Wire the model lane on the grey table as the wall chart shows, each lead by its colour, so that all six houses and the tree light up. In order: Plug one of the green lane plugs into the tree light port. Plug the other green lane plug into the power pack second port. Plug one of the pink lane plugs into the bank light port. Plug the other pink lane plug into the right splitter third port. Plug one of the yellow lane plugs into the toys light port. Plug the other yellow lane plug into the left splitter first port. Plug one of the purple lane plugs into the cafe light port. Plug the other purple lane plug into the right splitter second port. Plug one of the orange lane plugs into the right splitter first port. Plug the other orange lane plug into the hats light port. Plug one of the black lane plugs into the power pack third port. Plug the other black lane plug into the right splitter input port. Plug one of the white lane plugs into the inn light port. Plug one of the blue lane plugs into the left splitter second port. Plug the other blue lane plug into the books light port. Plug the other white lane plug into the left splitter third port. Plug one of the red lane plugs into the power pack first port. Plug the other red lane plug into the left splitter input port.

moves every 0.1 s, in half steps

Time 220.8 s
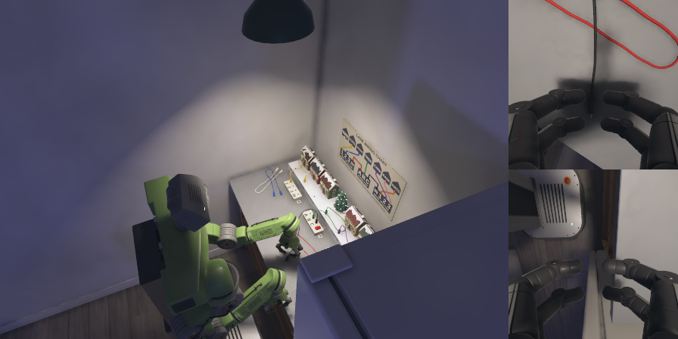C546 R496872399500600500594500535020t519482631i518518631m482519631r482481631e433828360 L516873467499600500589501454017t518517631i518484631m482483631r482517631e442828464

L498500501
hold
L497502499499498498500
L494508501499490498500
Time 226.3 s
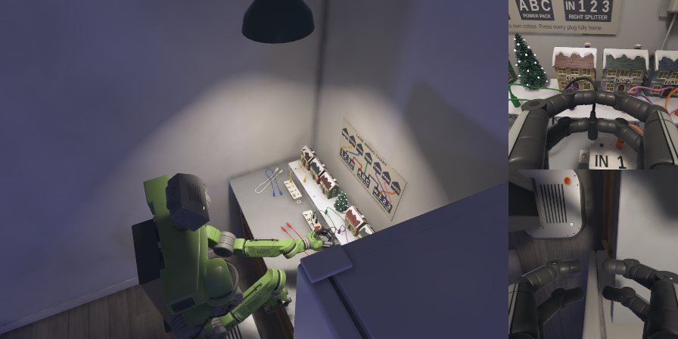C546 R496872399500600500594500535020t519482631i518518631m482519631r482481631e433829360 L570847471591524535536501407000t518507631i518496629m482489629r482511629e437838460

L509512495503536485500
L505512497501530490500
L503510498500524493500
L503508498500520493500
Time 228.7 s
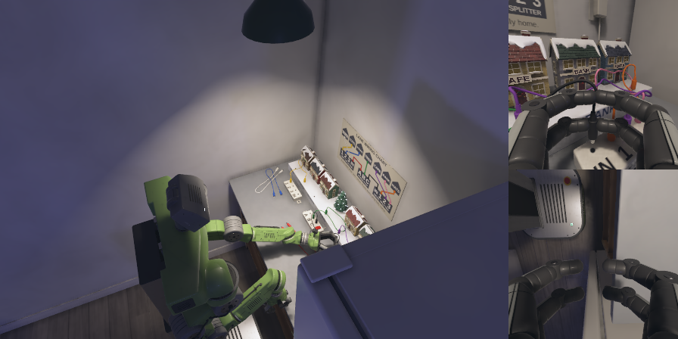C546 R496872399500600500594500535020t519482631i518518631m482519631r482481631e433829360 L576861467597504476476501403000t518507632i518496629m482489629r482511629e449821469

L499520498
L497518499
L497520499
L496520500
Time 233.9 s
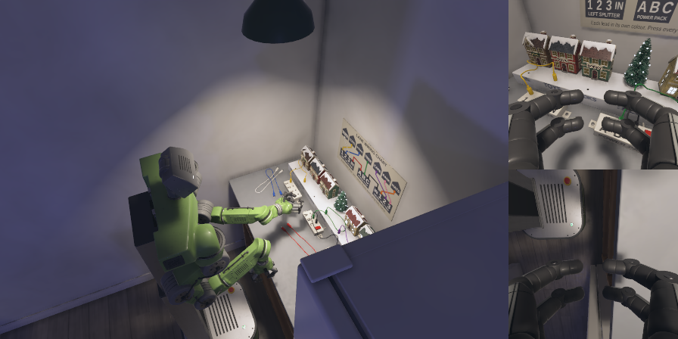C546 R481872438500600500594500535020t519482631i518518631m482519631r482481631e419829396 L530840528571534561565500424021t518519631i518481630m482481631r482518631e410823497

B500564500
B500561500
B500557500
B500552501
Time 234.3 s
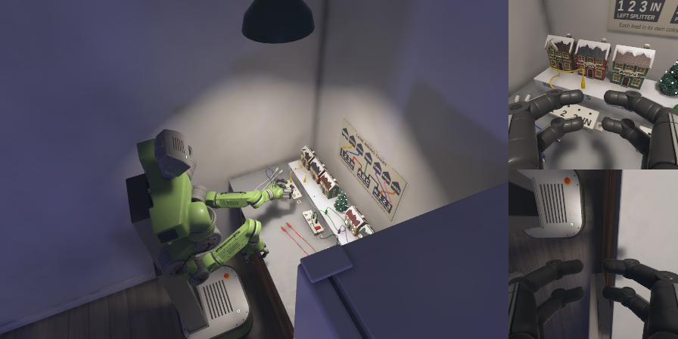C546 R472871463501600500593500536020t519482631i518518631m482519631r482481631e410829420 L520841552571534561565500424021t518519631i518481630m482481631r482518631e401823522

B500544500
B500535500
B500525500
B500514500
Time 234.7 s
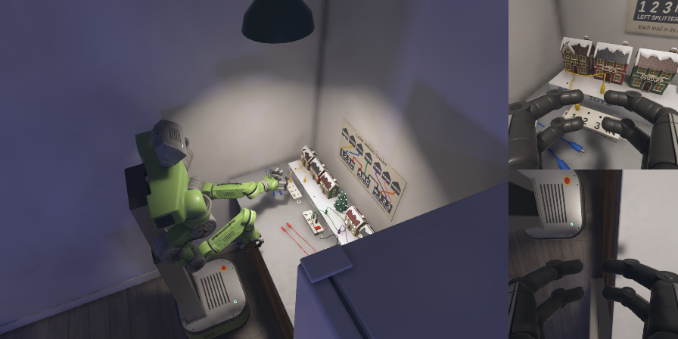C546 R467871476501600499593500536020t519482631i518518631m482519631r482481631e404829435 L515841566571534561565500424021t518519631i518481630m482481631r482518631e395823537

hold
hold
hold
hold
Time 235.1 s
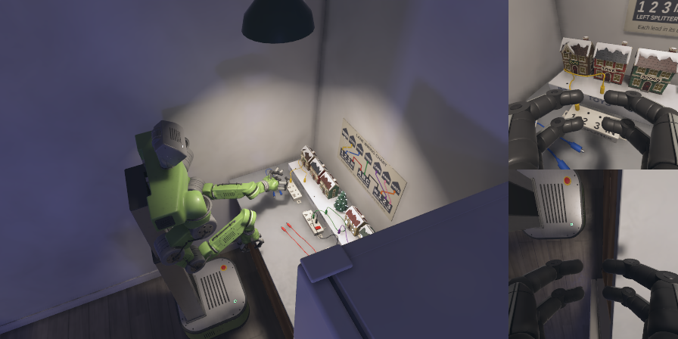C546 R467872475500600500593500536020t519482631i518518631m482519631r482481631e404829436 L516840565571534561565500424021t518519631i518481630m482481631r482518631e395823538

hold
hold
hold
hold
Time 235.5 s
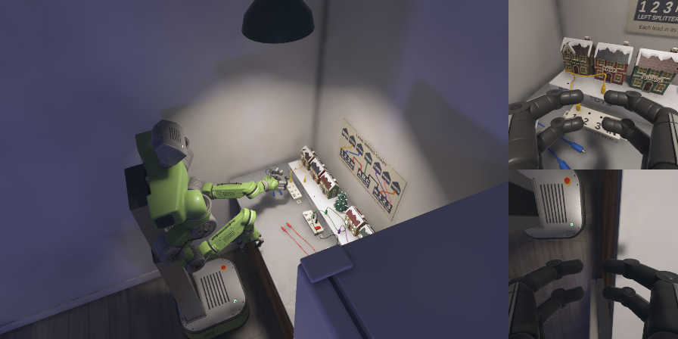C546 R467872476500600500593500536020t519482631i518518631m482519631r482481631e404829436 L515840565571534561565500424021t518519631i518481630m482481631r482518631e395823538

hold
L501496509494492506500i500501500m500501500r500499500
Re500498500 L500492523488482514500t500497499i500504498m500505498r500495498e537498497
L502492543476468523500t500498500i500502500m500502500r500499500
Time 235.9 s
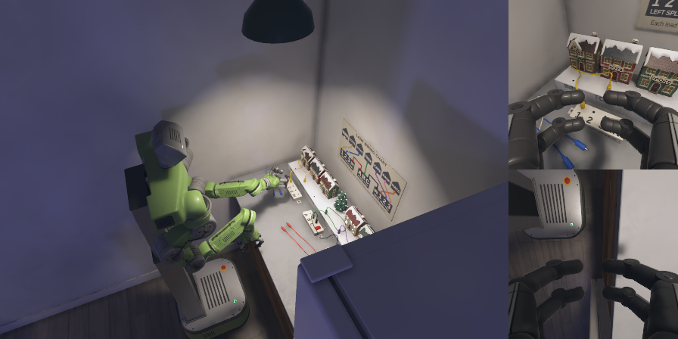C546 R467872475500600500594500535020t519482631i518518631m482519631r482481631e404829436 L515840569563543565572500430018t518517630i518483629m482484630r482516630e398822538

L501498557464456530500t500497499i500504499m500504499r500496498
L502500566454446529500t500500501i500499501m500499501r500501501
L499510570450440525500
L496516572448436519500r500502501
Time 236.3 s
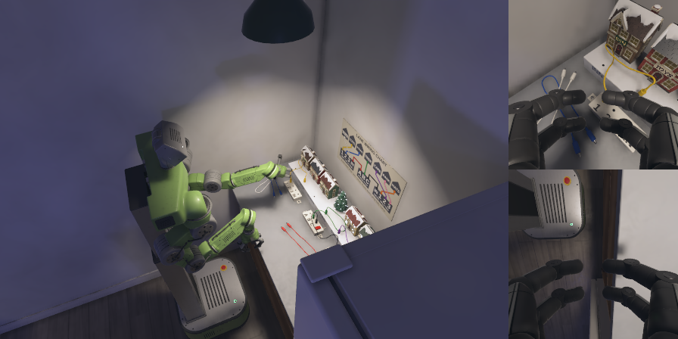C546 R467872475501600500593500536020t519482631i518518631m482519631r482481631e404829436 L515843583525574563594499465017t518517631i518484630m482484630r482516631e420812540

L493520571450432510500
L490522566454428501500
L489524560459426494500
L486524552467424487500
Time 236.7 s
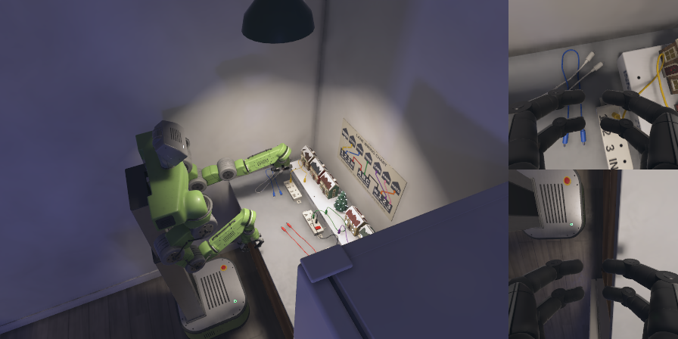C546 R467872476501600500593500536020t519482631i518518631m482519631r482481631e404829436 L512849596496591541598496520018t518517631i518483630m482483630r482517631e439803551

L486522548475422485500
L488520542480420482500
L488520535484420481500
L490520531489420481500
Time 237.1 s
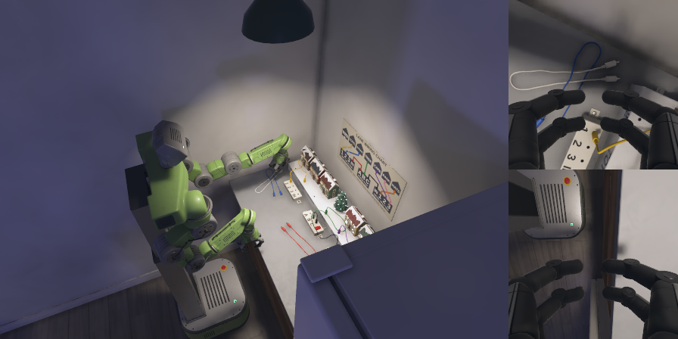C546 R467872476501600500593500536020t519482631i518518631m482519631r482481631e403829436 L509854604489597522568491572018t518517631i518483630m482483630r482517631e445802561

L491518528493418481500
L494518525496418481500
L494520522500418484500
L495522519505416485500
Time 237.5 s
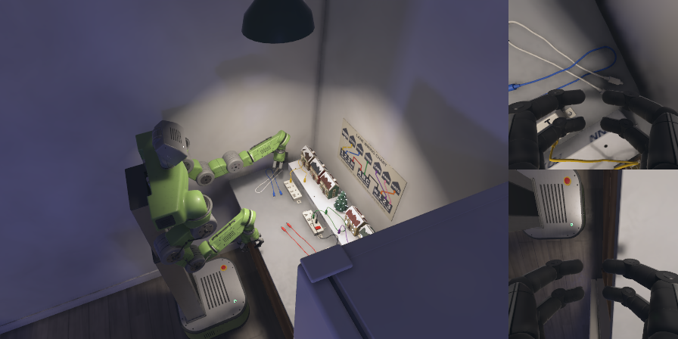C546 R467872476500600500593500536020t519482631i518518631m482519631r482481631e403829436 L509859610490599514513487598018t518517631i518483630m482483630r482517631e445806567

L498524517506416487500
L500526516506418487500
L502530515506418490500
L503536510505424493500
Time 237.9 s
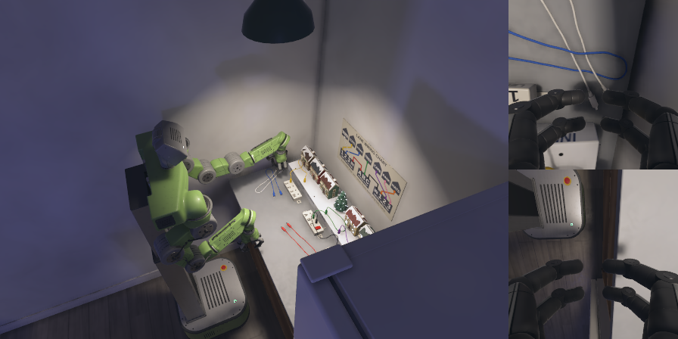C546 R467872476500600500593500536020t519482631i518518631m482519631r482481631e404829436 L509865613489599512453484587018t518517631i518483630m482483630r482517631e447811570

L504536507505434493500
L504534502504452495500
L501526502502468496500
L499514498501484497500
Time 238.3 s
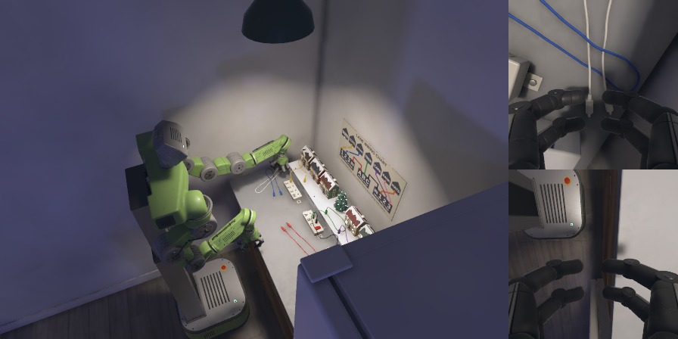C546 R467872476500600500593500536020t519482631i518518631m482519631r482481631e404829436 L510872614488599511428484568018t518517631i518483630m482483630r482517631e449813572

hold
hold
hold
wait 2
L499500498
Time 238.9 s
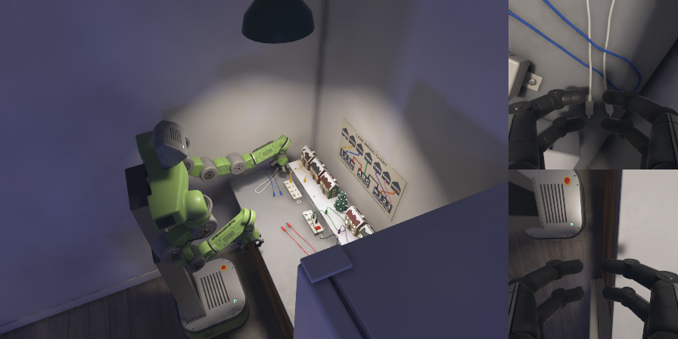C546 R467872476500600500593500536020t519482631i518518631m482519631r482481631e404829436 L510873614489599510427485566018t518517631i518483630m482483630r482517631e448813572

hold
hold
hold
L497510499500504500500e501488497
L496524500501508502500e500494500
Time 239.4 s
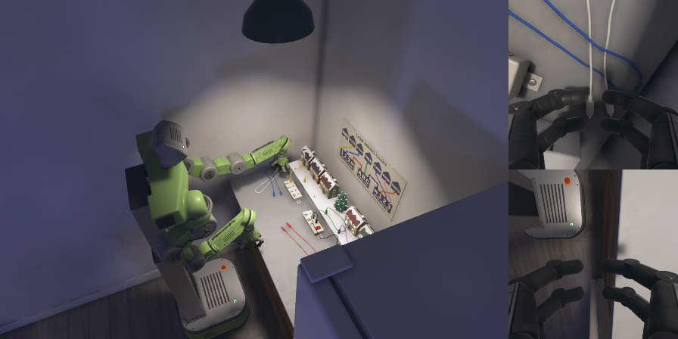C546 R467872476500600500593500535020t519482631i518518631m482519631r482481631e403828436 L510874614489599511427485567018t518517631i518483630m482483630r482517631e448813572

L496534500
L497538499500502500500
L500530500
L497522499
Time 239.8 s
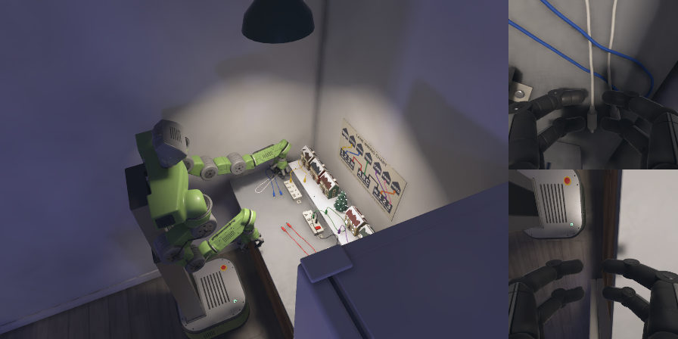C546 R467872476500600500593500536020t519482631i518518631m482519631r482481631e403828436 L510881614488599511429484569018t518517631i518483630m482483630r482517631e449814572

L497514499
L497508499
hold
hold
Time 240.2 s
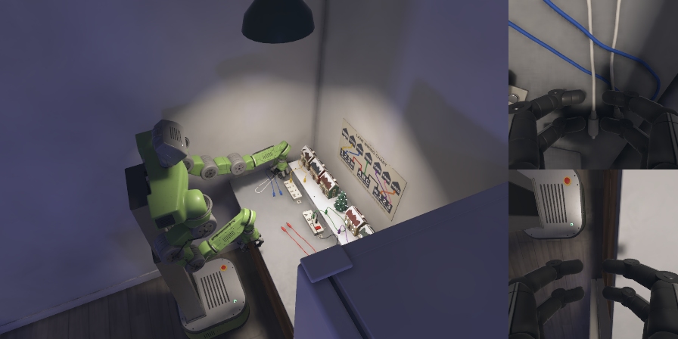C546 R467872476500600500593500536020t519482631i518518631m482519631r482481631e403828436 L510883614488599511429484569018t518517631i518483630m482483630r482517630e449814572

hold
Lt500496499i500502500m500503500r500498500
Lt500494499i500505500m500505500r500495500
hold
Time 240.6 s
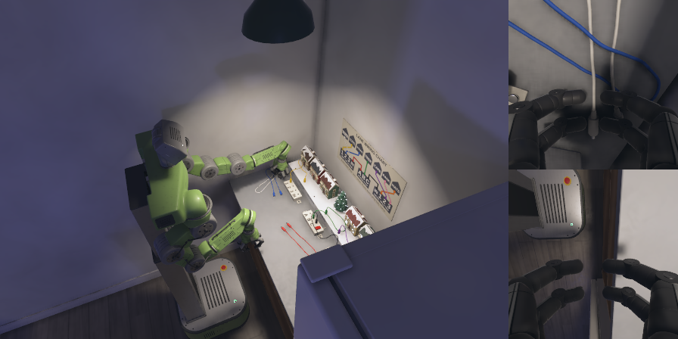C546 R467872476500600500593500536020t519482631i518518631m482519631r482481631e403828436 L510884614488599511429484569012t518513630i518485630m482486630r482515630e449814572

Lt500496500i500505500m500505500r500496500
Li500505500m500501500r500501500
Lt500497500i500505500m500499500r500501500
Lt500497500i500505500m500499500
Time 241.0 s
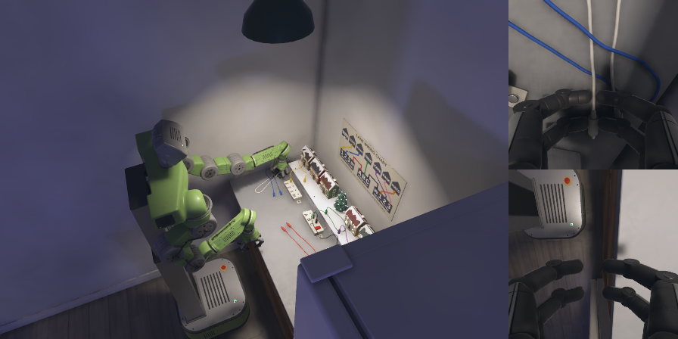C546 R467872476500600500593500536020t519482631i518518631m482519631r482481631e403828436 L510884614488599511429484569002t518509630i518491630m482487631r482514631e449814572

Lt500496500i500505500
Lt500496500i500505500
Lt500496500i500505500
Lt500497499i500504499
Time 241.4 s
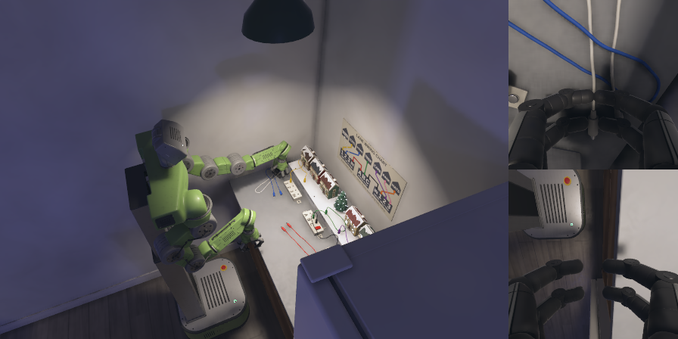C546 R467872476500600500593500536020t519482631i518518631m482519631r482481631e403828436 L510884614488599511429484569000t518507632i518493632m482487631r482514630e449814572

Lt500492493i500513491m500512493r500489494
Lt500485487i500523481m500523485r500478486
Lt500480482i500530473m500528478r500472479
Lt500480483i500529474
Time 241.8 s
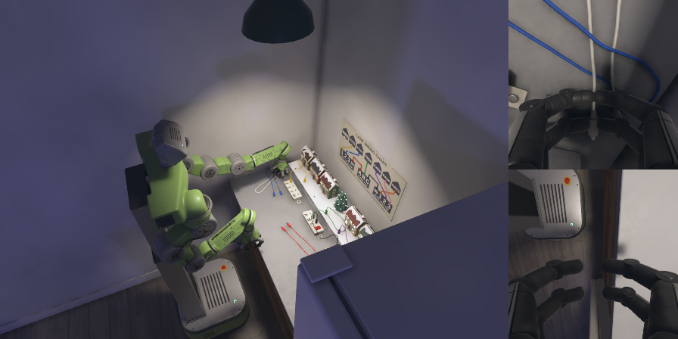C546 R467872476500600500593500536020t519482631i518518631m482519631r482481631e403828436 L510883614488599511429484569000t518506631i518494631m482489630r482512629e449814572

hold
hold
hold
L497482499500504500500
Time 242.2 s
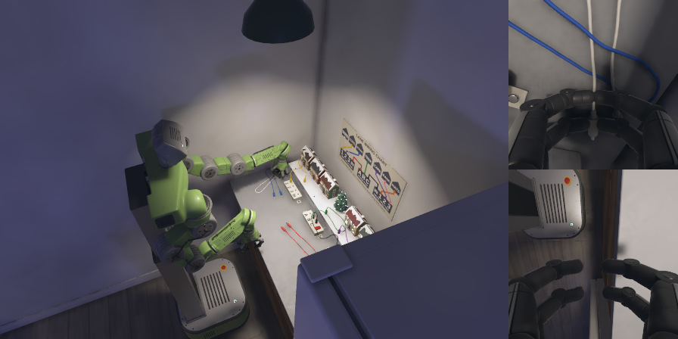C546 R467872476500600500593500536020t519482631i518518631m482519631r482481631e403828436 L510883614488599511429484569000t518506631i518494631m482489630r482512629e449814572

L497462499500510500500
L495438499498528501500
L490420499498548501500
L488418500498568504500m500527479
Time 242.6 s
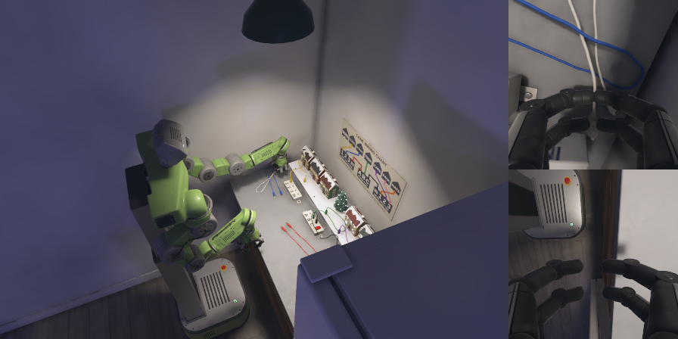C546 R467872476500600500593500536020t519482631i518518631m482519631r482481631e403828436 L509872614491599513445484582000t518506631i518494631m482489630r482511629e446814570

L488426500495580507500
L489436502493584511500
L492442502492586514500
L495444503495586519500
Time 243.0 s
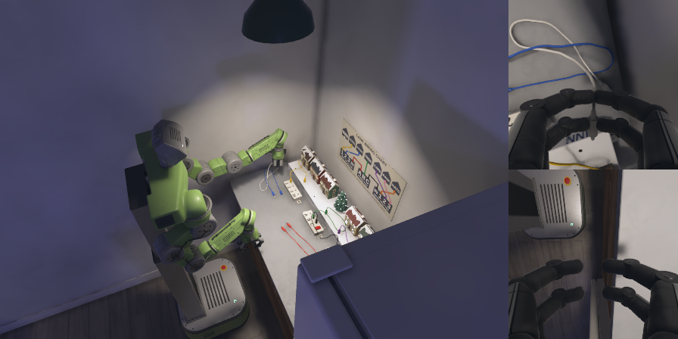C546 R467872476500600500593500536020t519482631i518518631m482519631r482481631e403828436 L507858615493599514503487599000t519506631i518494631m482489630r482511629e444808570

L496444500500586523500
L498442497506586526500
L498440492511584531500
L500430488520582535500e509464464
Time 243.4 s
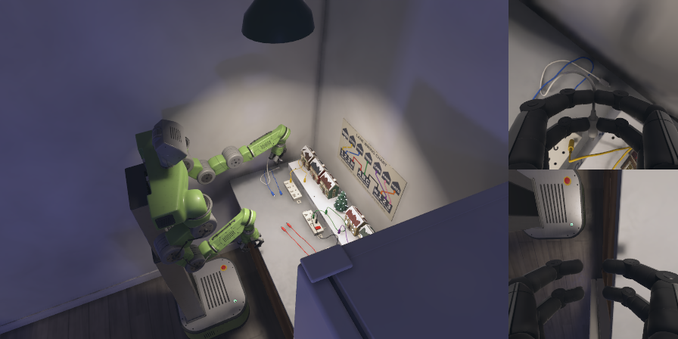C546 R467872476500600500593500536020t519482631i518518631m482519631r482481631e403828436 L507846615485596524563490577000t519506631i518494631m482489630r482511629e446797567

L500420484529578534500e500484453
L498408480539572531500e487498443
L496394477547564528500
L495380475551554524500
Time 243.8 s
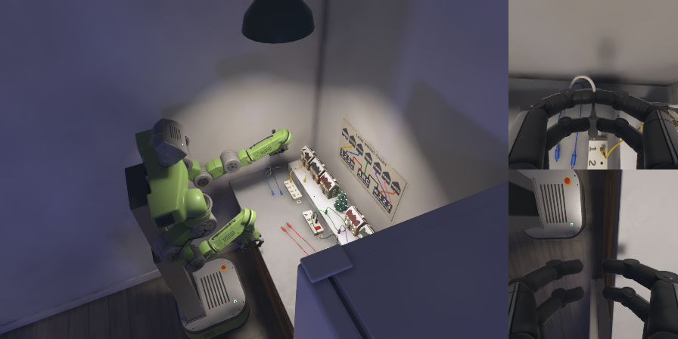C546 R467872476500600500593500536020t519482631i518518631m482519631r482481631e403828436 L507826612486581557595494531000t519506631i518495631m482489630r482511629e443795556

L496370477551542519500
L495364480545530513500
L495366484540522509500e490488471
L496368486538514506500e499486478
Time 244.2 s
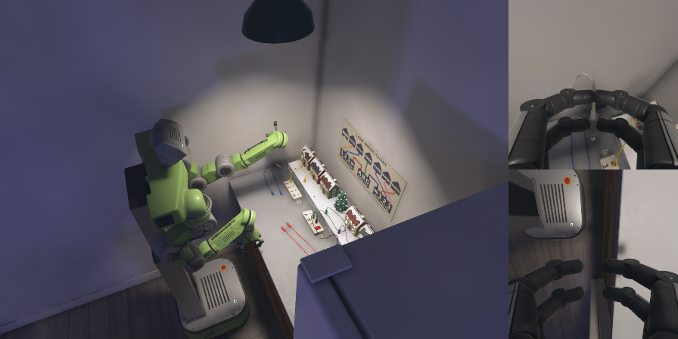C546 R467872475500600500593500536020t519482631i518518631m482519631r482481631e403828436 L506797608497557582600499505000t519506631i518495631m482489630r482511629e438792547

L496370489534510503500e505478481
L497374490528506500500e511474487
L496388493522504499500e518478492
L495416496516502500500e516480495
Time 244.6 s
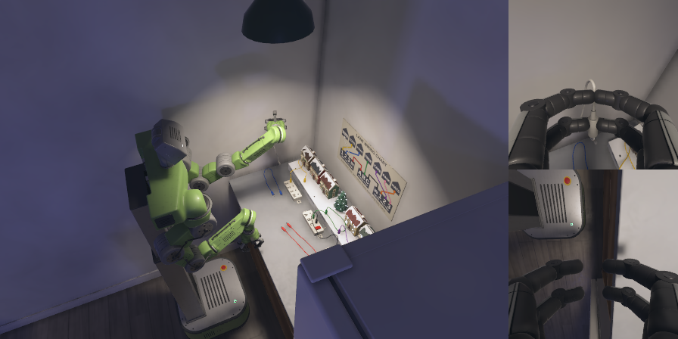C546 R467872475500600500593500536020t519482631i518518631m482519631r482481631e403828436 L506771607501539592600500499000t519506631i518495631m482489630r482511629e440787544

L496444498512500500500e511486496
L497472499
hold
hold
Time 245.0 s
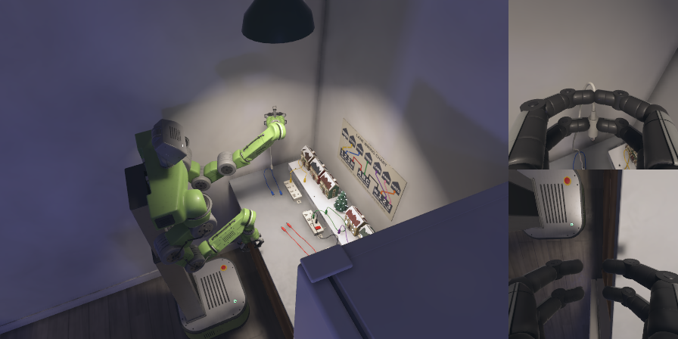C546 R467872475500600500593500536020t519482631i518518631m482519631r482481631e403828436 L506763606501535594600500499000t519506631i518495631m482489630r482511629e442785543

hold
hold
hold
hold
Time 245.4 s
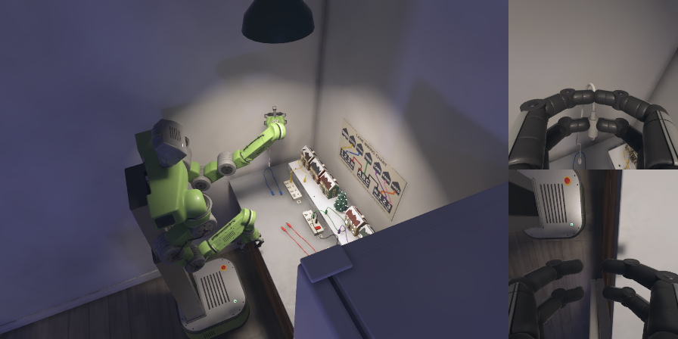C546 R467872475500600500593500536020t519482631i518518631m482519631r482481631e403828436 L506763606501535594600500499000t519506631i518495631m482489630r482511629e442785543

hold
hold
hold
hold
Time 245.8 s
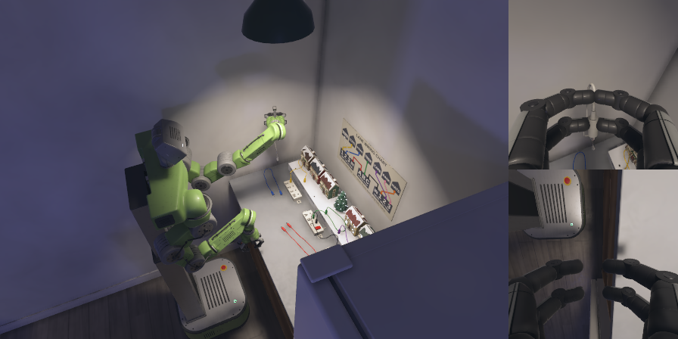C546 R467872475500600500593500536020t519482631i518518631m482519631r482481631e403828436 L506763606501535594600500499000t519506631i518495631m482489630r482511629e442785543

L496498500
hold
hold
hold
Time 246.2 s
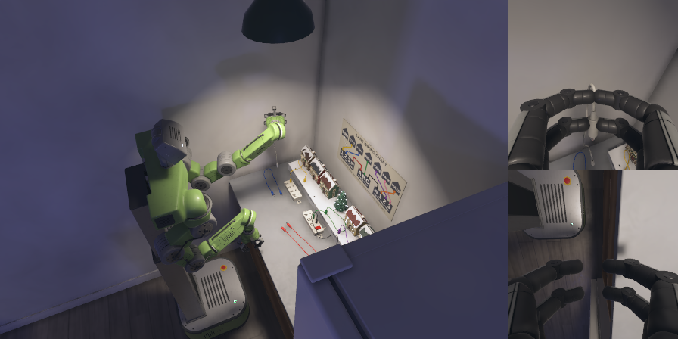C546 R467872475500600500593500536020t519482631i518518631m482519631r482481631e403828436 L506763606501535594600500499000t519506631i518495631m482489630r482511629e441785543

hold
hold
hold
hold
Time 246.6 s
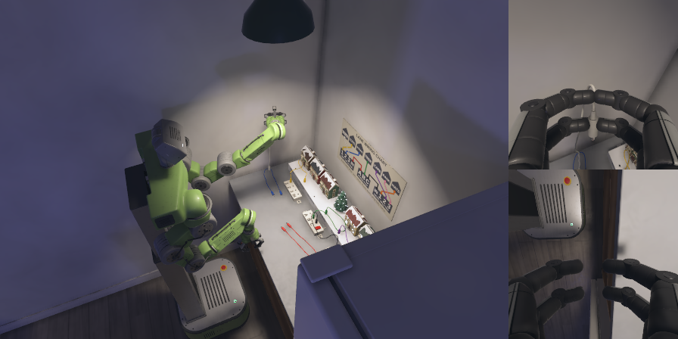C546 R467872475500600500593500536020t519482631i518518631m482519631r482481631e403828436 L506763606501535594600500499000t519506631i518495631m482489630r482511629e441785543

hold
hold
hold
hold
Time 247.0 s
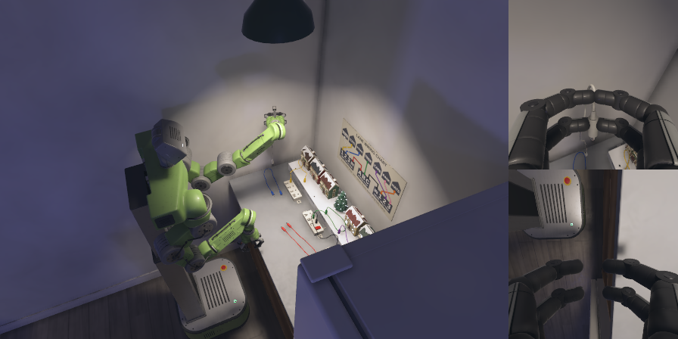C546 R467872475500600500593500536020t519482631i518518631m482519631r482481631e403828436 L506763606501535594600500499000t519506631i518495631m482489630r482511629e441785543

hold
hold
hold
hold
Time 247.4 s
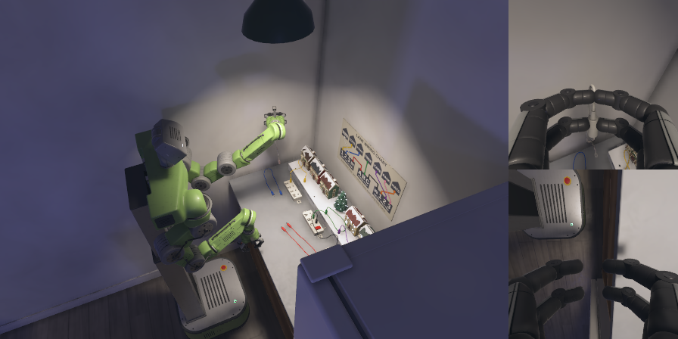C546 R467872475500600500593500536020t519482631i518518631m482519631r482481631e403828436 L506763606501535594600500499000t519506631i518495631m482489630r482511629e441785543

hold
hold
hold
hold
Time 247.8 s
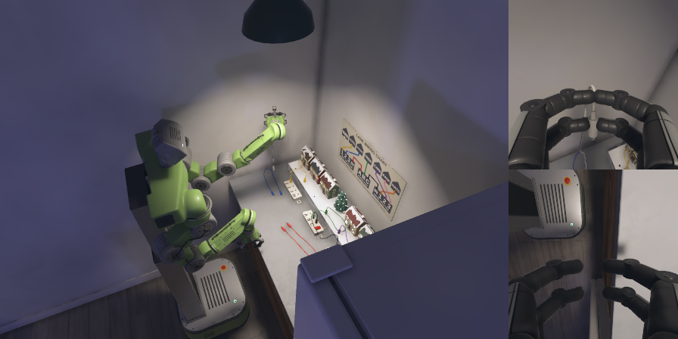C546 R467872475500600500593500536020t519482631i518518631m482519631r482481631e403828436 L506763606501535594600500499000t519506631i518495631m482489630r482511629e441785543

hold
hold
hold
hold
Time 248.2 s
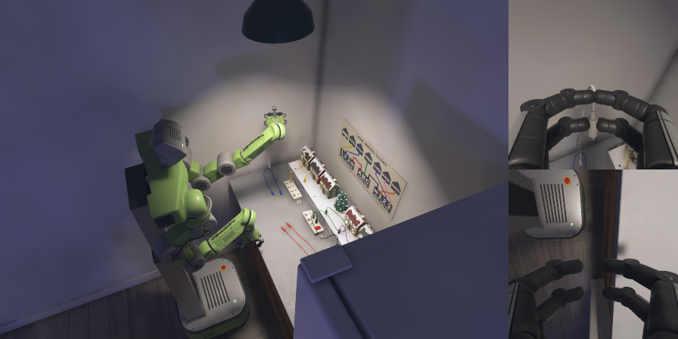C546 R467872475500600500593500536020t519482631i518518631m482519631r482481631e403828436 L506763606501535594600500499000t519506631i518495631m482489630r482511629e441785543

hold
hold
hold
hold
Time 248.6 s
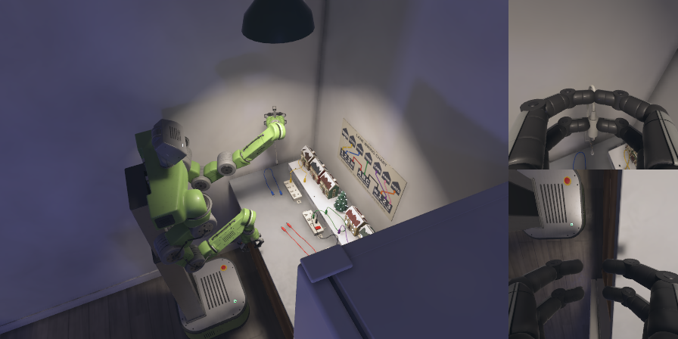C546 R467872475500600500593500536020t519482631i518518631m482519631r482481631e403828436 L506763606501535594600500499000t519506631i518495631m482489630r482511629e441785543

hold
hold
hold
hold
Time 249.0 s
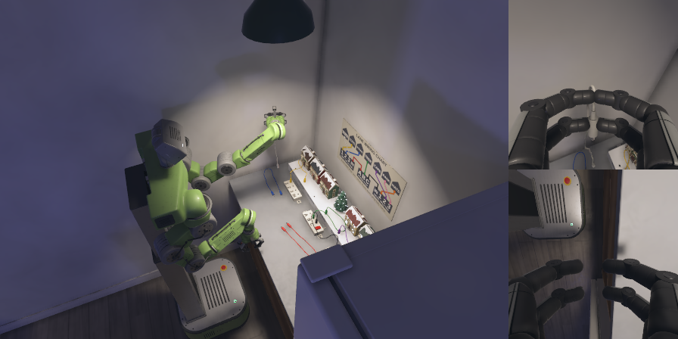C546 R467872475500600500593500536020t519482631i518518631m482519631r482481631e403828436 L506763606501535594600500499000t519506631i518495631m482489630r482511629e441785543

hold
hold
hold
hold
